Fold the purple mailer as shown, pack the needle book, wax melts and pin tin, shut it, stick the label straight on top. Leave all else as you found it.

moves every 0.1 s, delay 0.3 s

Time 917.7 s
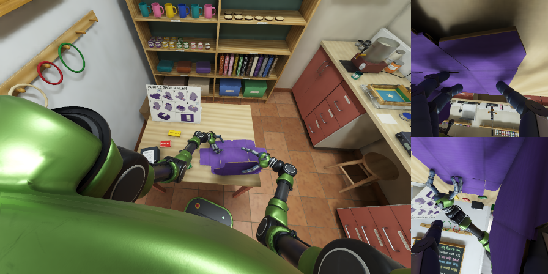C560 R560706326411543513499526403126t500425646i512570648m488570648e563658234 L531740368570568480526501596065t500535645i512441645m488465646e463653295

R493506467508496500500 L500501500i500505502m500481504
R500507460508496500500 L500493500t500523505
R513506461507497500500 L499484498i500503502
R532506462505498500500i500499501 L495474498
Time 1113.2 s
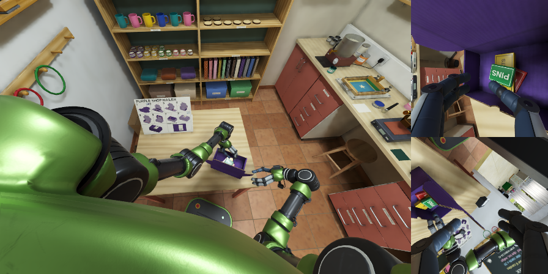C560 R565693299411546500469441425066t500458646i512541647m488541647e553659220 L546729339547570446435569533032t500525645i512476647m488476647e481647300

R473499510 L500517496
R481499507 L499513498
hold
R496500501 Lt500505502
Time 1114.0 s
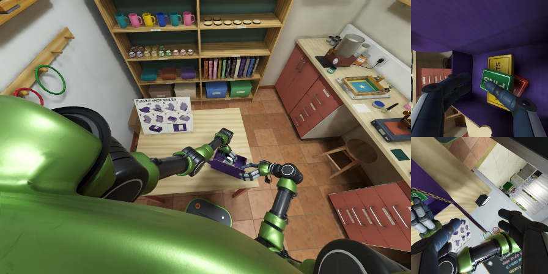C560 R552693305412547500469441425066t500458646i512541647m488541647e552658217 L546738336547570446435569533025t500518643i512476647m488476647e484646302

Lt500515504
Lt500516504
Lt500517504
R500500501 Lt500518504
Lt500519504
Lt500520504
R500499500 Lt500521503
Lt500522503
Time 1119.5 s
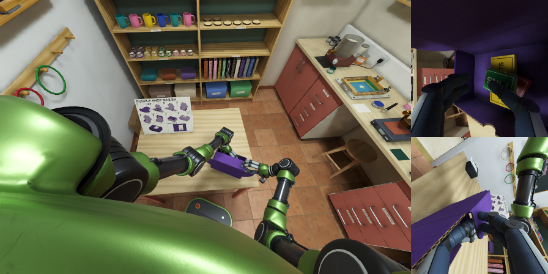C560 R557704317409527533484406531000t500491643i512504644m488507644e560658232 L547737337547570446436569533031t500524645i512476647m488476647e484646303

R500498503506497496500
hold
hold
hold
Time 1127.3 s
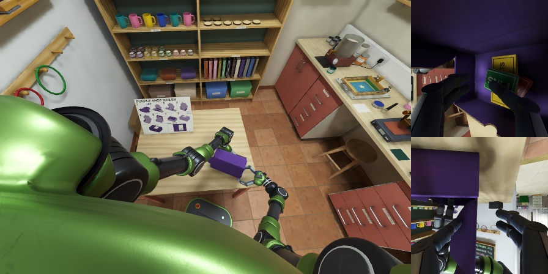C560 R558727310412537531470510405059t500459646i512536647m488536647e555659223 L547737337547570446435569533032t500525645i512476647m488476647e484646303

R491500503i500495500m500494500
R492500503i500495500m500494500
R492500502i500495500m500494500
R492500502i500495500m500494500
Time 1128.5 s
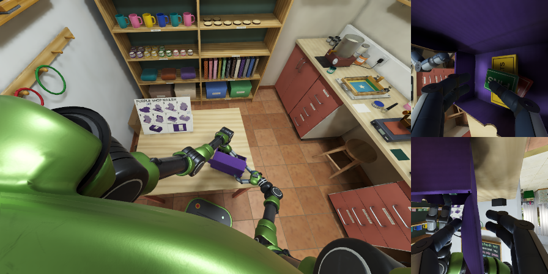C560 R551727312413534534465505406040t500460645i512518647m488516647e552659219 L547737337547570446435569533032t500525645i512476647m488476647e484646303

R500500504i500495500m500495500
R501500505i500495500m500495500
Ri500495500m500499500
Ri500495500
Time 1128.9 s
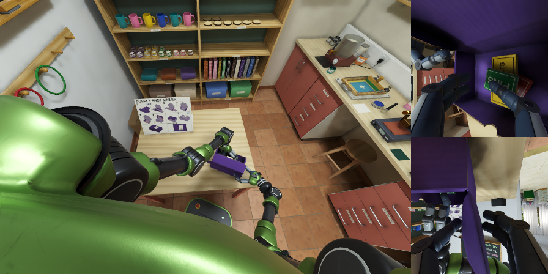C560 R550726312413534534465505406035t500460645i512513647m488510647e552659219 L547737337547570446435569533032t500525645i512476647m488476647e484646303

Ri500497500m500497499
Rt500507499i500496498m500491497
Rt500514498i500492496m500487495
Rt500519497i500488494m500484493
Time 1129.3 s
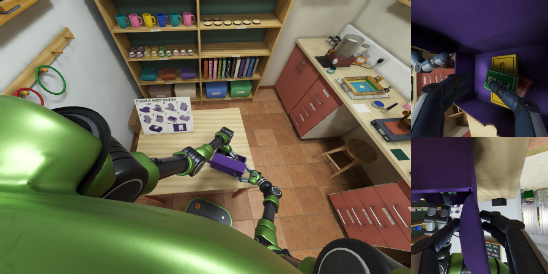C560 R550726313413534534465505406033t500459645i512508647m488510648e553659220 L547737337547570446435569533032t500525645i512476647m488476647e484646303

hold
Rt500516496i500488495m500485494
Rt500510498i500488496m500489497
Rt500506499m500493499
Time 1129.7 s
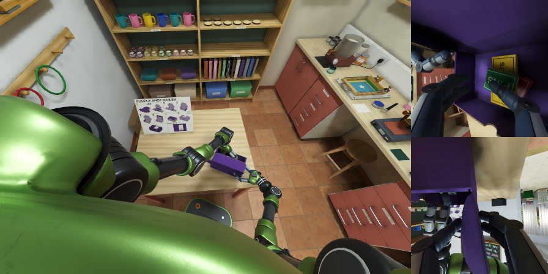C560 R550727313412534534466505406023t500465645i512505645m488506646e553659220 L547737337547570446436569533032t500525645i512476647m488476647e484646303

Rt500508498i500490496m500493498 Lt500528502
Rt500507498i500492496m500496498
Rt500505499i500495498m500498499
R500500499t500501500i500499500m500499500
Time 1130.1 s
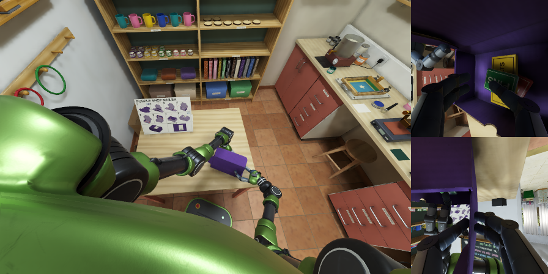C560 R550726313413534534465505406004t500475643i512498644m488495644e553659220 L547737337547570446436569533032t500525645i512476647m488476647e484646303

R501500499t500499500i500501500m500501500
R502500499t500498500i500502500m500503500
R505500501t500497500i500504500m500504500
R507500501t500495500i500508500m500508500
R509501502t500484501i500528501m500528501
R510501501t500475500i500538500m500538500
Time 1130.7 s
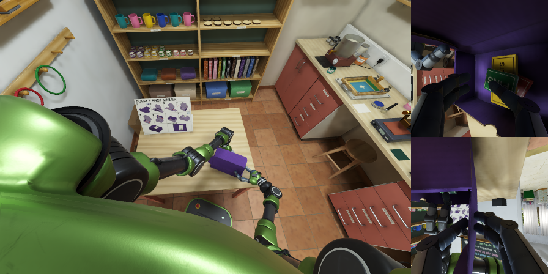C560 R551726312413534534465505406010t500472644i512500645m488497644e553659220 L547737337547570446435569533032t500525645i512476647m488476647e484646303

R512501500t500474500i500530501m500530501
R514501499t500480499i500516501m500519501
R517501497t500491499m500507501 Lt500528503
R519501493t500504501
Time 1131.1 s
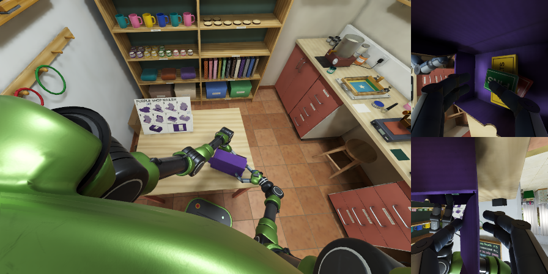C560 R553726313413534534465505406046t500457645i512521646m488519646e553659221 L547737337547570446435569533032t500525645i512476647m488476647e484646303

R522501490t500509501
R524501486t500509501
R526500483t500507501
R525500483t500505500
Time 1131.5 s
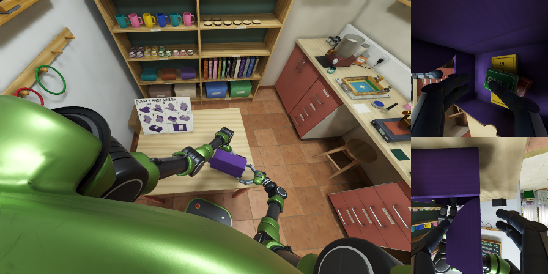C560 R558727312413534534465505406080t500440644i512538647m488537647e555659223 L547737337547570446435569533031t500524645i512476647m488476647e484646303

R521500485 Lt500529502
R513500490t500502500
Rt500503500
Rt500504500
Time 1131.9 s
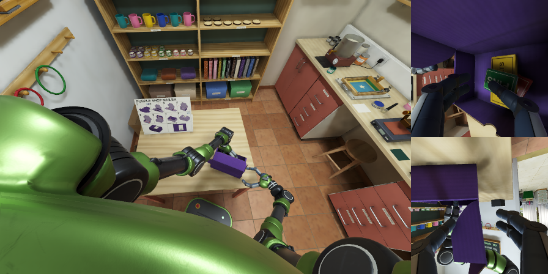C560 R567727307413534535465505406071t500449646i512538647m488537647e556659225 L547737337547570446435569533031t500524645i512476647m488476647e484646303

Rt500506500
Rt500506500 Lt500530502
Rt500507500
Rt500506500
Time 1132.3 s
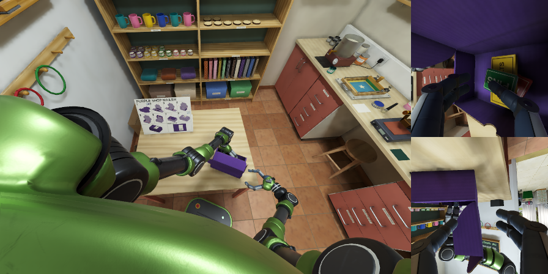C560 R570727304413534534465505406067t500453645i512538647m488537647e557659225 L547737337547570446435569533031t500524645i512476647m488476647e484646303

R500500503501499498500t500505500i500494500m500494500 L498506496
R502500511504496490500t500511500i500488500m500488500 L498497496
R503499521508492481500t500512500i500488500m500488500 L497489496499499500500
R504499531512487471500t500511500i500494500m500495500 L496488497497496501500
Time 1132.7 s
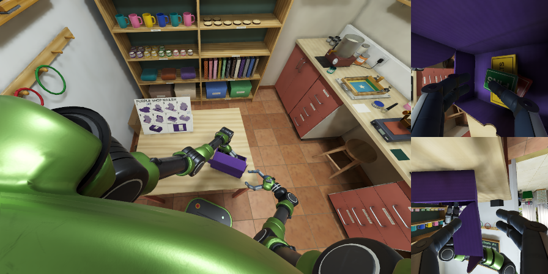C560 R570727304413534534465505406060t500460645i512538647m488537647e557659225 L547737337547570446435569533031t500524645i512476647m488476647e484646303

R503498534514484467500t500505500i500495500m500496500 L494492498496493502500t500522500
R501498525511488475500t500504499i500496499m500496499 L495496499497493501500t500514500
R499498514t500501500i500498500m500499500 Lt500507500
Rt500501500m500499500 L496500499499498500500t500502500
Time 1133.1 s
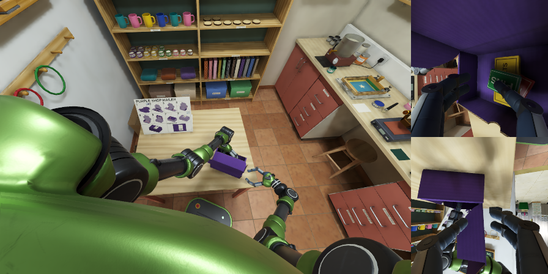C560 R571727311419550530477520405036t500473646i512527647m488526647e558659226 L546733337548570446434569531047t500539648i512476647m488476647e481648300

Lt500498500
Lt500494500
Lt500491499
Lt500487498
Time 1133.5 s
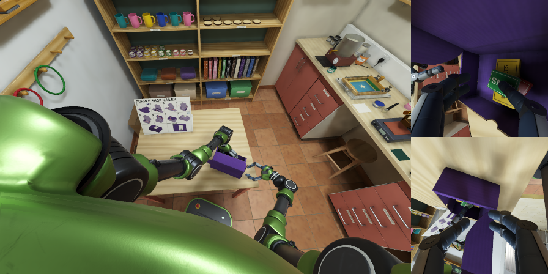C560 R571727315426561527489530405032t500475645i512524647m488524646e559659227 L546732336550569448432569526050t500543648i512476647m488476647e480648299

Lt500488498
R499500498 Lt500491499
Lt500495499
hold
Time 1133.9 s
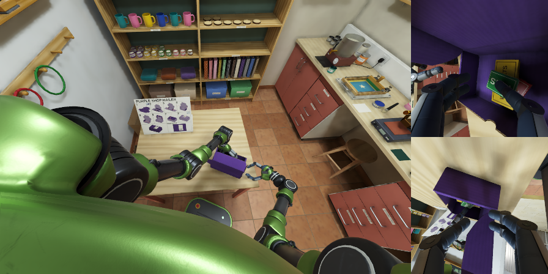C560 R571727315426561528489530405032t500475645i512524647m488524646e559659227 L546733336550569447432569526042t500535647i512476647m488476647e480648299

hold
R499499511505490487500 L496499502494485504500t500501500i500498500m500498500
R498498523511481475500 L492498505487468507500t500510500i500490500m500490500
R496496534515472467500 L487497508481454510500t500512500i500487500m500487500
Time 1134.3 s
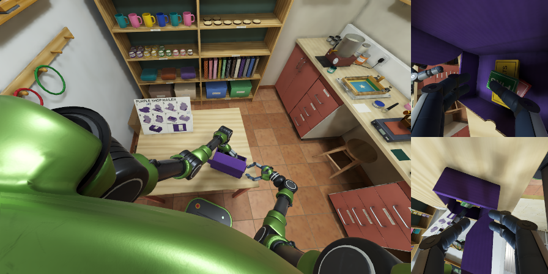C560 R571727315426561528489530405032t500475645i512524647m488524646e558659226 L546733336550569447432569526033t500526645i512476647m488476647e480648299

R492496539516468466500 L485495511476446512500
R482495545513464469500 L483494513473443512500
R470495548509463474500 L481493514470443512500t500502500
R454498546498469484500 L479493514468443511500
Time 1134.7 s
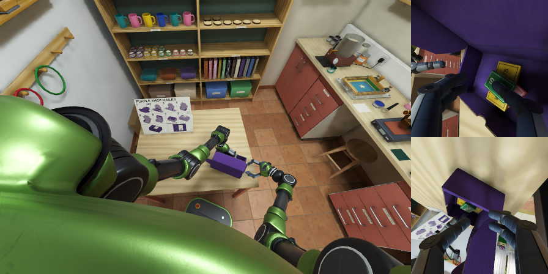C560 R571727322438576521518539410032t500475645i512524647m488524646e561658232 L544732338561566457424565492051t500535646i512467647m488467647e476649299

R442501539487477494500 L477492515466444510500t500501500
R438504529478488500500 L475492513464445509500
R441506520475495502500 L473491513463446508500
R451511508480500502500 L470492510460447507500
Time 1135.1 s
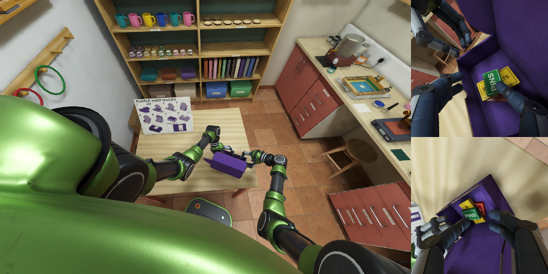C560 R564727335454588509556537426032t500475645i512524647m488524646e565656243 L539730343573565477439546436057t500537645i512463647m488463647e471651297

R462517500487501502500 L468493508458449506500
R474522494493501501500 L467495505456450505500
R483524493 L466497502455452505500
R491524494 L465501499452454504500
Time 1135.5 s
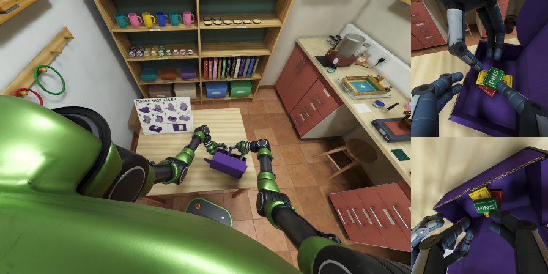C560 R545729342454587482564519426032t500475645i512524647m488524646e564650260 L531728347574567496489507401058t500538645i512463647m488463647e464654293

R495522496 L464504496451455503500
R498516497 L464508492449457502500
L464511488448458501500
L464514485447460500500
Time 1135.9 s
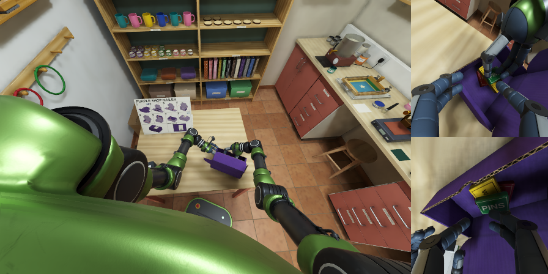C560 R538736341453585477563515424032t500475645i512524647m488524646e563648266 L520727350570571502542461418058t500538645i512463647m488463647e458656287

Ri500504503 L463515481445462499500
Ri500506504 L462515477444465498500
Ri500508505 L462514471443468496500
R499506498i500509505 L463510462442474494500
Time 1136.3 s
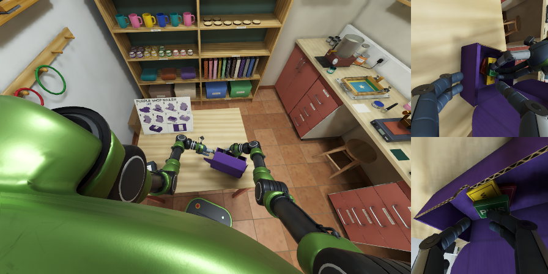C560 R538739342453585477563514424030t500475645i512520644m488524646e564646270 L509730347570571493569431478058t500538645i512463647m488463647e454657282

Ri500510506 L465505454444480491500
Ri500512506 L471499453453489489500
Ri500513506 L479495458465496489500
Ri500514506 L488495471479500492500
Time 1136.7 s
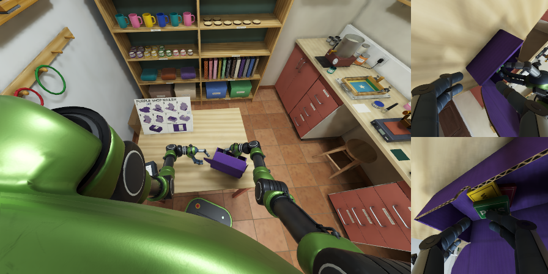C560 R538739342453585477563514424029t500475645i512518643m488524646e564646270 L495735336579556476559440554058t500538645i512463647m488463647e452658275

Ri500516506
Ri500517506
Ri500518506 L500499498498501500500
Ri500518506
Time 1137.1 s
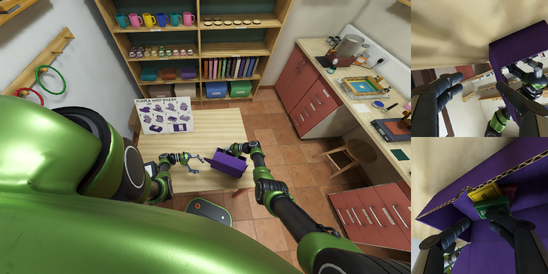C560 R539739342453585477563514424029t500475645i512519645m488524646e564646270 L489733324586535464549459577058t500538645i512463647m488463647e451658274

Ri500519506
Ri500520505
Ri500521505
Ri500521505
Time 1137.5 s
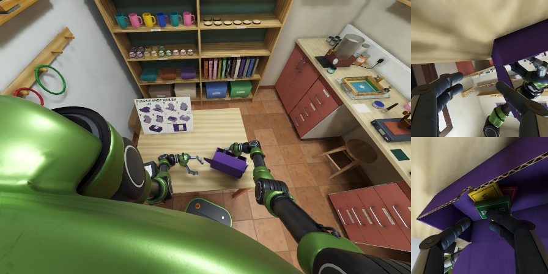C560 R539739342453585477563514424030t500475645i512520646m488524646e564646270 L489733323586534462549460577058t500538645i512463647m488463647e451658274

Ri500522505
Ri500523505
hold
Ri500524504 L501500499
Ri500524504
Ri500525504
hold
Ri500525503
hold
Ri500525503
hold
Ri500525503
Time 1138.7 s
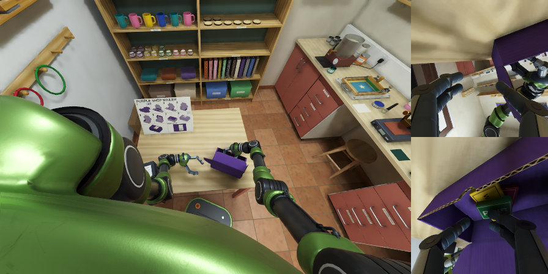C560 R538739342453586477563514424031t500475645i512523646m488524646e564646270 L489733323586534462550460577058t500538645i512463647m488463647e451658274

L502499499
L509496497500499500500
L516494496500498500500
L518493499
Ri500522503 L518493505
Ri500521503 L517494514500499500500
